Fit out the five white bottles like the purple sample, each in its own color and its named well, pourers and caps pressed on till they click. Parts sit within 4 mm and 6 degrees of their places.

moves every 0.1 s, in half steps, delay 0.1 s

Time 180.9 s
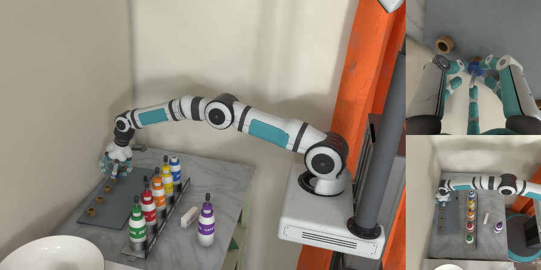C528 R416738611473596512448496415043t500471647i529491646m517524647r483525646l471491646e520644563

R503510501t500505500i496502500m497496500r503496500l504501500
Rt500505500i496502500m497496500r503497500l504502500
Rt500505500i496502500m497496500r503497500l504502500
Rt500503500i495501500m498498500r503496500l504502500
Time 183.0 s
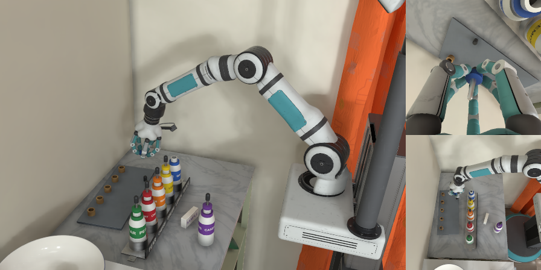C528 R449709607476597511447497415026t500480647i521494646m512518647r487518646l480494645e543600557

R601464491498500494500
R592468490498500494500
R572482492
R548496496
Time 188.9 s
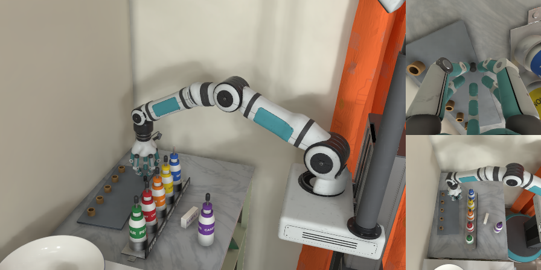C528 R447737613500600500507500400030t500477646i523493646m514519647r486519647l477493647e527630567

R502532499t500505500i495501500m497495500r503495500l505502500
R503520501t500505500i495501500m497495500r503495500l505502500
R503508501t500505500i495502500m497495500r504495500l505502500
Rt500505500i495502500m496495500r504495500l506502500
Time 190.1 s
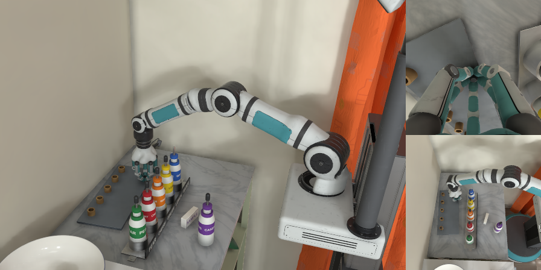C528 R447744613500600500507500400009t500487646i512496646m508510647r493510647l489497647e526635568

R503448501l515504491
R503422498t500510495
R506404498
R517398496
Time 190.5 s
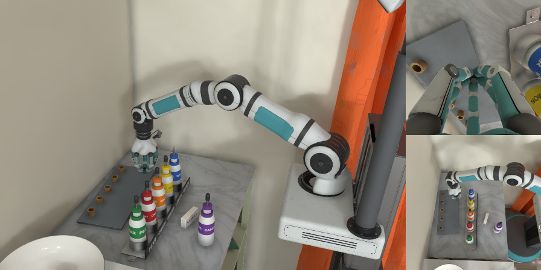C528 R447731613500600500507500400009t500487646i512495646m507510647r493510647l489497647e528628567

R529400492
R543406488
R556412483
R570422478
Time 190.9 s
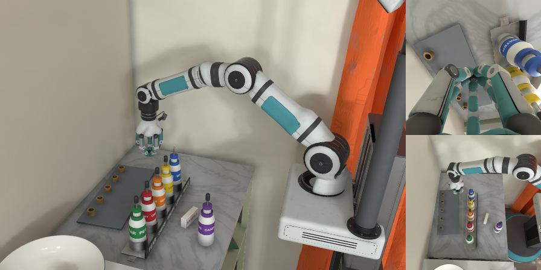C528 R454710611500600500507500400008t500487647i512495646m507510647r493510647l489497647e535612564

R576432477
R578438475
R575446478
R558464482
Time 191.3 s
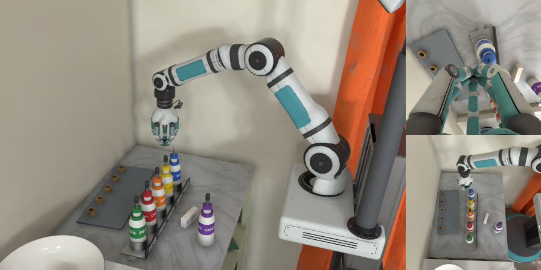C528 R470696606499600501507501400008t500487647i512495646m507510647r493510647l489497647e549595557

R538482488
R518494495
Ri487506491m490487490r510486490
hold
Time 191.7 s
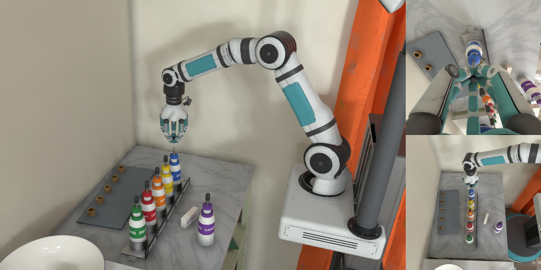C528 R477692604500600500507500400008t500487647i512495646m507510647r493510647l489497647e556588554

hold
R504508499498500501500
R506516498
R504518499499500503500
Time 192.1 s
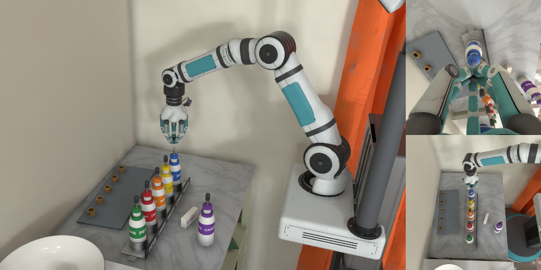C528 R477694604500600499507500400008t500487647i513495646m507510647r493510647l489496647e556589554

R502516499
R503514501
R503512501
R503514501t500511494i487506492m490487491
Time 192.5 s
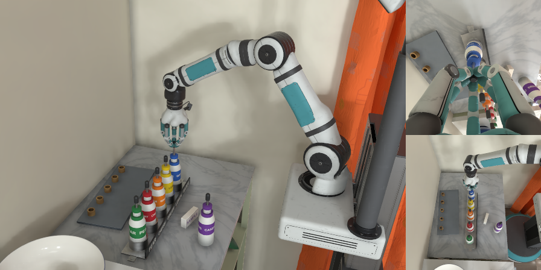C528 R477697604499600499507500400008t500487647i513495646m507510647r493510647l489496647e555589555

R502516499
R502516499
R503516501
R503514501
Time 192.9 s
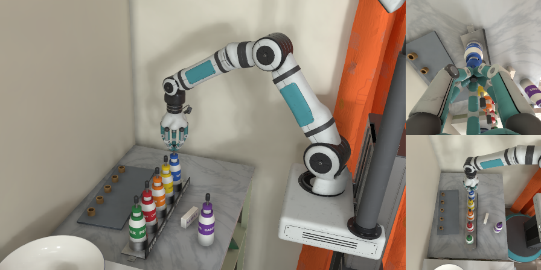C528 R477701604499600500507500400008t500487646i513496646m507510647r493510647l489497647e554590555

R504516499
hold
R504514499
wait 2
R504510499t500506497i493503497m495493496r505493496l508502496
R504508499t500500501i499500500m500499500r500499500l501500500
R503506501t500499500i501500500m500501500r500501500l499500500
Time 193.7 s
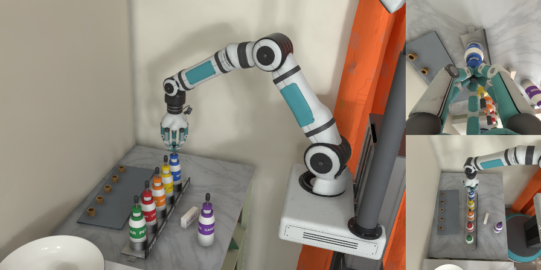C528 R477701604498600500507500400009t500487647i513495646m508510647r493510647l488497647e554590556

R504502499m500501500r500501500
R504500499t500499499i501500499m500501499r500501499l499500499
R504494499m501501499r499501499
R504478499t500495499i505499499m503504499r497504499l495498499
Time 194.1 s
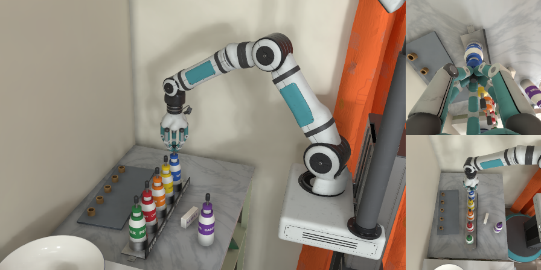C528 R477701604499600500507500400013t500485647i514495646m508512647r491512647l487496647e554590556

R507460500t500492500i509497501m506508500r494508500l492497500
R531448503t500489500i511497501m506509500r493509500l489496500
R558448506t500489500i512496501m507509500r493510500l489496500
R573448508t500489500i512496500m507509500r494509500l489496500
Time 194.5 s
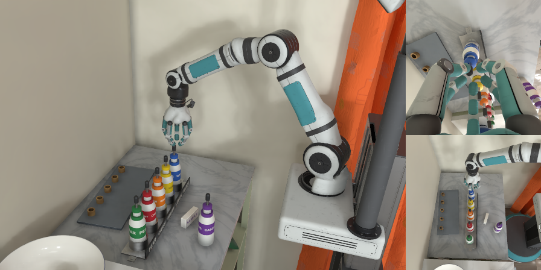C528 R481693604499600500507500400031t500476646i523492646m514519646r486519646l478493646e558587554

R578452507501500497500t500489500i512496500m507509500r494509500l489496500
R575456507t500491500i509497500m506508500r494508500l490497500
R568462507
R552470505i501500500r498503500
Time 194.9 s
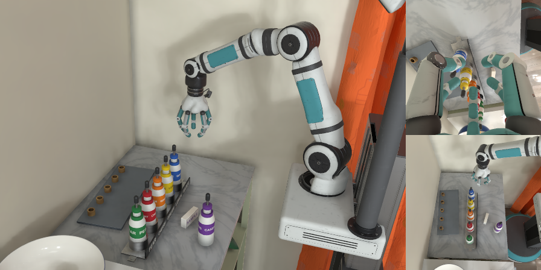C528 R498683606499600500507500400056t500463646i536488646m521529646r479529646l466489646e570580549

R535478505
R518488502
hold
hold
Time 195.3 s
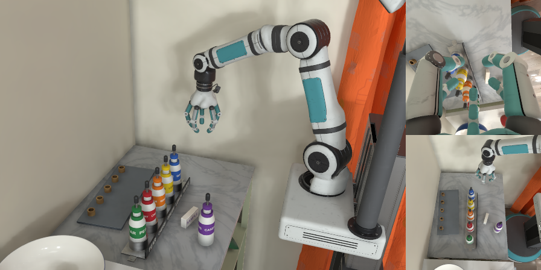C528 R504679606500600500507500400059t500462646i536488646m523531646r478531646l464489646e576577546

hold
hold
hold
hold
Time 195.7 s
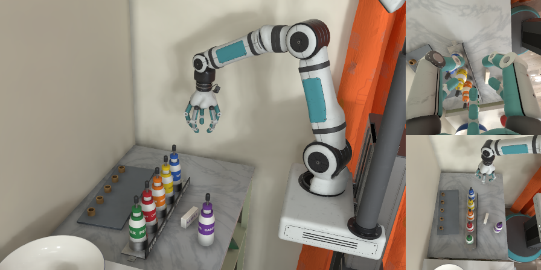C528 R504679606500600500507500400059t500462646i536488646m523531646r478531646l464489646e576577546

hold
hold
hold
hold
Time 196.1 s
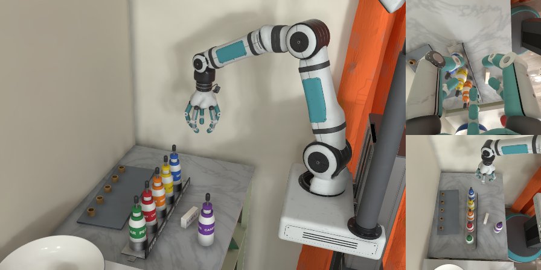C528 R504679606500600500507500400059t500462646i536488646m523531646r478531646l464489646e576577546

done
